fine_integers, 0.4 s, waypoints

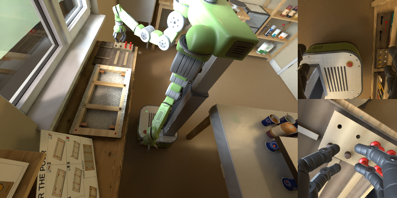R 501 -503 876, 0 0 -100, -86 -50 0, 22, tips 19 -19 146, 18 19 146, -18 20 146, -18 -19 146. L 148 348 572, 0 0 -100, 99 -11 0, 126, tips 18 74 147, 18 -74 147, -18 -74 147, -18 74 147. Base. Camera 276 654 1636, -9 -57 -82, -99 -5 14
50137,-50256,87585,27238,-15627,-31,2226,1872,-1894,14617,1842,1932,14637,-1842,1955,14622,-1842,-1942,14617,14796,34796,57222,-23421,-20903,-13,12610,1842,7399,14658,1842,-7407,14654,-1842,-7406,14654,-1842,7407,14654,0,0,0

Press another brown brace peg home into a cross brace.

50122,-50239,83287,27242,-15630,-36,2252,1873,-1893,14622,1842,1921,14642,-1842,2034,14624,-1842,-1931,14622,14803,34775,57235,-23418,-20900,-15,12610,1842,7400,14657,1842,-7408,14653,-1842,-7409,14653,-1842,7408,14653,-1,6,2
